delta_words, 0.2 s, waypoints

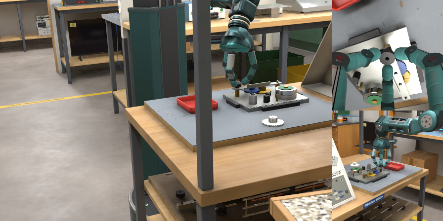R 197 330 1266, 0 100 0, 51 0 86, 25, tips 0 -21 151, 18 10 152, -18 10 152. Base. Camera 411, -2 31 95, 100 5 0

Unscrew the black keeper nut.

R up 1 near 1 cw 27 open 1t500499500i501501499m499500499 B500500500
